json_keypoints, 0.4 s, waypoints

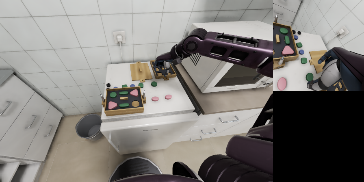R 502 -203 190, 0 0 -100, 82 57 0, 34, tips 13 7 105, 12 71 105, 6 37 63, -8 34 56, -18 32 50. Base. Camera 126 -16 514, 64 -11 -76, -17 -99 0
{"arm": {"points": [502.5, -202.7, 310.5, 479.9, -217.9, 190.5, 524.4, -187.4, 190.4], "thumb": [12.7, 7.3, 104.8], "index": [12.4, 71.0, 105.3], "middle": [5.5, 36.7, 62.6], "ring": [-8.1, 33.8, 55.5], "little": [-18.2, 32.3, 49.7]}, "base": [0.0, 0.0, 0.000]}

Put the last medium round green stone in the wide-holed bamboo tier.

{"arm": {"points": [587.8, -220.2, 177.1, 564.8, -234.1, 57.1, 611.5, -205.9, 57.2], "thumb": [12.7, 6.5, 104.8], "index": [12.4, 71.9, 105.3], "middle": [5.5, 36.7, 62.7], "ring": [-8.2, 33.4, 56.0], "little": [-18.1, 32.3, 49.7]}}
